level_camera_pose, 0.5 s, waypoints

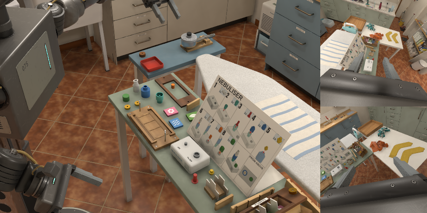R -161 742 532, 83 56 0, -2 2 -100, 110. L 30 651 1264, 45 52 -73, -85 -1 -53, 56. Camera 1213, -1 65 76, 100 1 0
R460686383583556500498502400110 L507663566545552427415499447056

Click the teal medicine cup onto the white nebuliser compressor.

R460686383583556499498502400110 L498667602562564454441499419056
